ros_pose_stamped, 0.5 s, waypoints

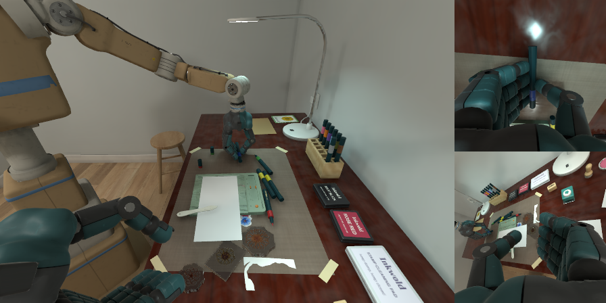R 711 141 207, 21 80 -56, 61 -55 -57, 36, tips 0 -33 180, 43 29 184, 14 29 184, -14 29 184, -43 29 184. L 383 652 31, 0 -1 -100, 64 77 0, 10, tips 0 24 180, 43 -12 183, 14 -12 183, -14 -12 183, -43 -12 183. Camera 909 108 485, -63 58 -52, 69 73 -2
right_pose: {position: {x: 0.7112, y: 0.1411, z: 0.2071}, orientation: {x: -0.848, y: -0.245, z: -0.239, w: 0.404}}
right_gripper: {position: 0.0359}
right_thumb: {thumb_x: 0.0000, thumb_y: -0.0327, thumb_z: 0.1803}
right_index: {index_x: 0.0427, index_y: 0.0290, index_z: 0.1836}
right_middle: {middle_x: 0.0142, middle_y: 0.0290, middle_z: 0.1836}
right_ring: {ring_x: -0.0142, ring_y: 0.0290, ring_z: 0.1836}
right_little: {little_x: -0.0427, little_y: 0.0290, little_z: 0.1836}
left_pose: {position: {x: 0.3831, y: 0.6518, z: 0.0306}, orientation: {x: 0.341, y: 0.940, z: -0.003, w: 0.001}}
left_gripper: {position: 0.0098}
left_thumb: {thumb_x: 0.0000, thumb_y: 0.0237, thumb_z: 0.1797}
left_index: {index_x: 0.0427, index_y: -0.0118, index_z: 0.1832}
left_middle: {middle_x: 0.0142, middle_y: -0.0118, middle_z: 0.1832}
left_ring: {ring_x: -0.0142, ring_y: -0.0118, ring_z: 0.1832}
left_little: {little_x: -0.0427, little_y: -0.0118, little_z: 0.1832}

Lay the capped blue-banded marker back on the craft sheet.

right_pose: {position: {x: 0.7106, y: 0.1406, z: 0.2076}, orientation: {x: -0.848, y: -0.245, z: -0.239, w: 0.404}}
right_gripper: {position: 0.0356}
right_thumb: {thumb_x: 0.0000, thumb_y: -0.0322, thumb_z: 0.1802}
right_index: {index_x: 0.0427, index_y: 0.0291, index_z: 0.1836}
right_middle: {middle_x: 0.0142, middle_y: 0.0291, middle_z: 0.1836}
right_ring: {ring_x: -0.0142, ring_y: 0.0291, ring_z: 0.1836}
right_little: {little_x: -0.0427, little_y: 0.0291, little_z: 0.1836}
left_pose: {position: {x: 0.3829, y: 0.6515, z: 0.0227}, orientation: {x: 0.341, y: 0.940, z: -0.001, w: 0.002}}
left_gripper: {position: 0.0000}
left_thumb: {thumb_x: 0.0000, thumb_y: 0.0020, thumb_z: 0.1708}
left_index: {index_x: 0.0427, index_y: -0.0026, index_z: 0.1794}
left_middle: {middle_x: 0.0142, middle_y: -0.0026, middle_z: 0.1794}
left_ring: {ring_x: -0.0142, ring_y: -0.0026, ring_z: 0.1794}
left_little: {little_x: -0.0427, little_y: -0.0009, little_z: 0.1782}
